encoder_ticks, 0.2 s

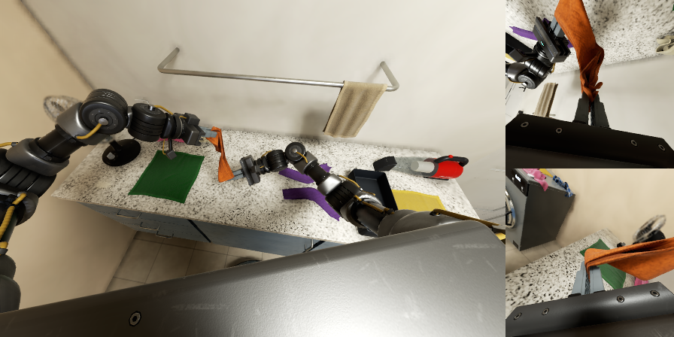R joints 32 16 -35 77 -65 5 150, 504 21 442, 0 94 -33, 65 25 72, 4. L joints 70 34 -65 110 -57 -18 91, 580 52 625, 40 -66 -64, 86 51 0, 6. Torso joints 941. Base. Head -10 55. Camera 122 -13 1039, 56 -10 -82, -17 -98 0
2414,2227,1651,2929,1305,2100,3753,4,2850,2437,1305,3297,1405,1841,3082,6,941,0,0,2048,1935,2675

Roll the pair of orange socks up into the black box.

2401,2236,1653,2941,1319,2140,3678,1,2857,2402,1290,3201,1422,1898,2993,3,941,0,0,2048,1935,2675
